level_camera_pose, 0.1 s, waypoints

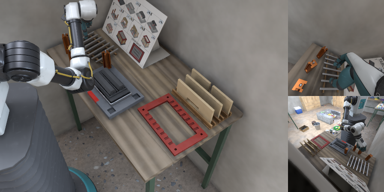R -295 882 1171, -1 100 1, -43 -1 90, 42, tips 15 18 124, 23 75 125, 7 76 125, -10 40 66, -21 39 60. Base. Camera 1071, 0 76 65, 100 0 0
R426721543499600501457499590042t500500500i500500500m500500500r500500500l500500500 B500500500

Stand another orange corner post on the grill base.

R402725558500600500477500597042
